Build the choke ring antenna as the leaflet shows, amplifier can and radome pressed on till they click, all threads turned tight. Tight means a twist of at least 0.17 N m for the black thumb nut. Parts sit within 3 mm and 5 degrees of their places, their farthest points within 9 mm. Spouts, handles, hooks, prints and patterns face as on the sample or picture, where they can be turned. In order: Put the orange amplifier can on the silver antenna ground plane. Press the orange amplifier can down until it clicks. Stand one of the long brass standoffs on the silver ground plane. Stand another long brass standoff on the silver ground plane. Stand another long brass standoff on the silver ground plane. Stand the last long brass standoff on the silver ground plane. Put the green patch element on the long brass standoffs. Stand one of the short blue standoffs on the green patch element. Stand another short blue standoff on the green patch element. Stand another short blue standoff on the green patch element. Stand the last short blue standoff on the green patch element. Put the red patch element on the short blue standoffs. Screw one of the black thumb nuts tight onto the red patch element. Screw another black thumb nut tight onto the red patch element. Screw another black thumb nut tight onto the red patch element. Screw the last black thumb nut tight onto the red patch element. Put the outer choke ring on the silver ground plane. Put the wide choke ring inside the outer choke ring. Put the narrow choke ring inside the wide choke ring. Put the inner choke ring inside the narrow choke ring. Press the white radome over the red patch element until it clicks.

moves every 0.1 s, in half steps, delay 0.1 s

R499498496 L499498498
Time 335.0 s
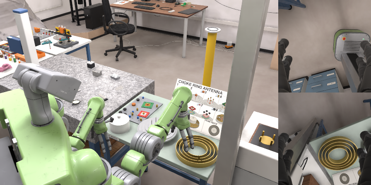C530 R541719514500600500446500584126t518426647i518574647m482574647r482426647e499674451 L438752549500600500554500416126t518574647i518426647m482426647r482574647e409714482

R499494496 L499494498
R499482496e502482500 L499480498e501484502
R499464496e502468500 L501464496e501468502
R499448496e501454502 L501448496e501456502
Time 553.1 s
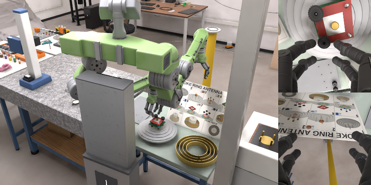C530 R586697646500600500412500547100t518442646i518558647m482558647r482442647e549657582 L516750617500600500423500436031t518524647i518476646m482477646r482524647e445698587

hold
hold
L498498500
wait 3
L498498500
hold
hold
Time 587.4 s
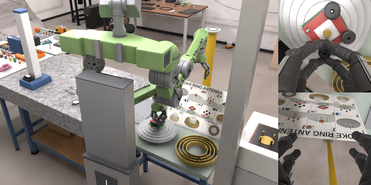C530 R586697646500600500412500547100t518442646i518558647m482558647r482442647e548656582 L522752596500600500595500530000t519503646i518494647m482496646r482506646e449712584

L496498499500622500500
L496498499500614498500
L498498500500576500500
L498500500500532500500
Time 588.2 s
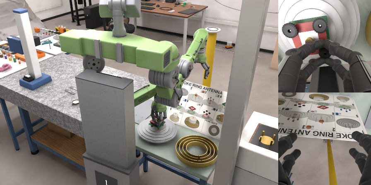C530 R586697646500600500412500547100t518442646i518558647m482558647r482442647e548656582 L522752596500600500570500429000t519503646i518494647m482496646r482506646e450716585

L499498498500488500500t499501499i500505497m500502497r500496497
L499500498500448500500t500509501i500494500m500492500r500506500
L499500498500406500500t500509500i500493500m500492500r500507500
L499498498500382500500
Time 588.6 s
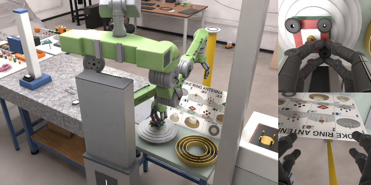C530 R586697646500600500412500547100t518442646i518558647m482558647r482442647e548656582 L522752596500600500580500440000t519507646i518493646m482493646r482507646e450715585

L496498499500376500500t500503500m500496501
L496498499500374498500
L498500500500374498500
L498500500500376500500
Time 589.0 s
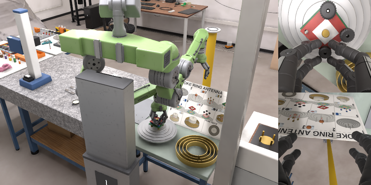C530 R586697646500600500412500547100t518442646i518558647m482558647r482442647e548656582 L522752596500600500595500531011t519514646i518487647m482487647r482513646e449711584

L498500500500376500500
L498498500500376500500
L496500499500376500500
L496498499500376500500
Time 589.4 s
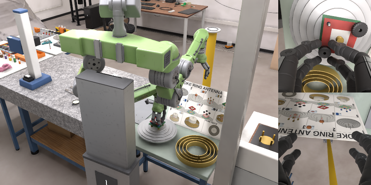C530 R586697646500600500412500547100t518442646i518558647m482558647r482442647e548656582 L522752596500600500537500593010t518513646i518487647m482487647r482513646e448707584

L496500499500376500500
L498498500500374500500
L498500500500374500500
L499498498500376500500
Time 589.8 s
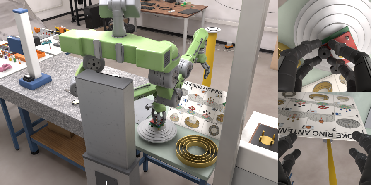C530 R586697646500600500412500547100t518442646i518558647m482558647r482442647e548656582 L522752596500600500461500592010t519513646i518487647m482487647r482513646e447702584

L499498498500376500500
L498498500500376500500
L496500499500374500500r500501501
Re501498502 L498500500500376498500e500498500
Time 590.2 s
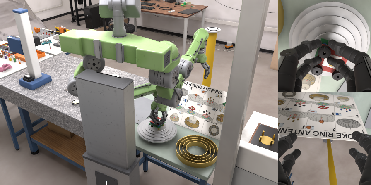C530 R586697646500600500412500547100t518442646i518558647m482558647r482442647e548656582 L522752596500600500402500518010t519513646i518487647m482487647r482513646e446697584

L498500500500376498500
L499498498500376500500e502504500
L497500497500374500500e502502500
L499498498500376500500e502506500
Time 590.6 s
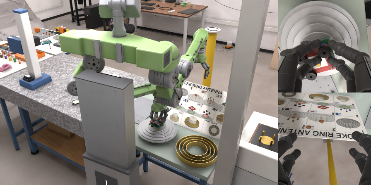C530 R586697646500600500412500547100t518442646i518558647m482558647r482442647e548656582 L522752596500600500423500436011t519513646i518487647m482487647r482514647e446696584

L496500501500376500500
Re501498502 L498500501500376500500e502502500
L498498500500376500500
L499498498500374500500e502500500
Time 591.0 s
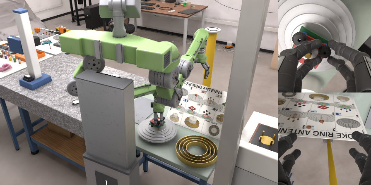C530 R586697646500600500412500547100t518442646i518558647m482558647r482442647e548656582 L522752596500600500500500400011t519513646i518487647m482487647r482514647e446696584

L497500497500384500500e500500500
L499500498500424500500
L500498500502468500500
hold
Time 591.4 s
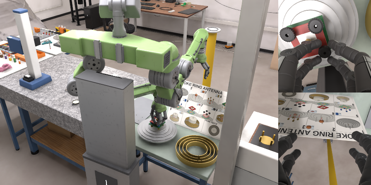C530 R586697646500600500412500547100t518442646i518558647m482558647r482442647e548656582 L522752596500600499562500421011t519513646i518487647m482487647r482514647e446696584

hold
Lt500498500i500503500m500503500r500496500
Lt500495500i500505500m500505500r500494500
Li500505500m500506500
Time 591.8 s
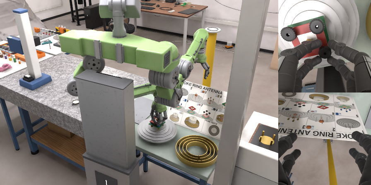C530 R586697646500600500412500547100t518442646i518558647m482558647r482442647e548656582 L522752596499600500562501422010t519513646i518487647m482487647r482513647e446696584

L497498497500502500500t500495500i500505500m500506500r500494500
Lt500495500i500505500m500505500r500495500
L498500500500504498500t500499500i500501499m500502499r500498499
L498500500500510498500t500492496i500513494m500513494r500487494
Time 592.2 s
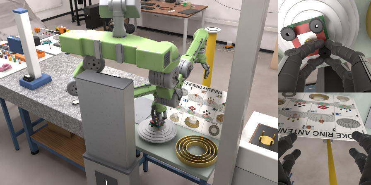C530 R586697646500600500412500547100t518442646i518558647m482558647r482442647e548656582 L522752596499600500562501421000t519507647i518492647m482493647r482507648e446696584

L498500500500522500500t500488494i500519491m500519490r500481490
L499498498500560500500
L499498498500598500500t500487494i500520490m500521489r500479489
Re501498502 L498500500500618500500t500485492i500523487m500524487r500475486e504524501
